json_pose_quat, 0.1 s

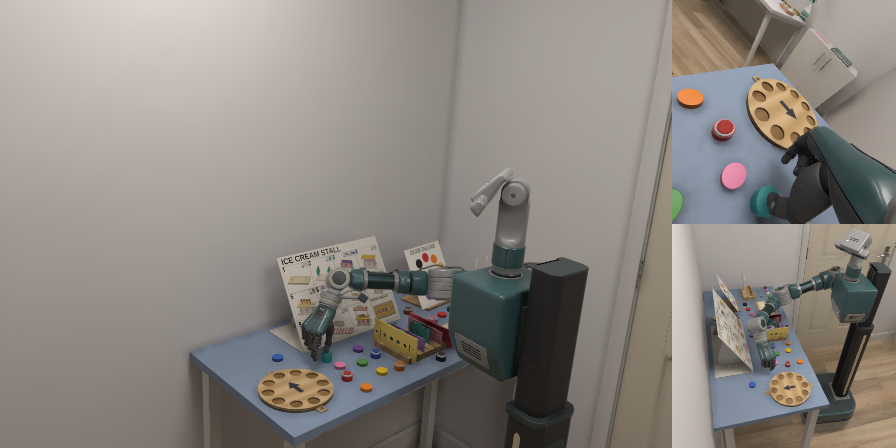R 493 228 38, 1 -2 -100, -40 92 -2, 27, tips 15 17 123, 15 75 125, 7 43 74, -10 40 66, -21 39 59. Base. Camera -872 1117 910, 79 -54 -28, -55 -83 4
{"arm": {"position": [0.493, 0.228, 0.038], "rotation": [0.002, -0.203, 0.979, -0.011], "gripper": 0.027, "thumb": [0.015, 0.017, 0.123], "index": [0.015, 0.075, 0.125], "middle": [0.007, 0.043, 0.074], "ring": [-0.010, 0.040, 0.066], "little": [-0.021, 0.039, 0.059]}, "base": [0.000, 0.000, 0.000]}

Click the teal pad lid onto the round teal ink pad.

{"arm": {"position": [0.492, 0.225, 0.021], "rotation": [-0.004, -0.203, 0.979, -0.002], "gripper": 0.026, "thumb": [0.015, 0.019, 0.125], "little": [-0.021, 0.040, 0.059]}}
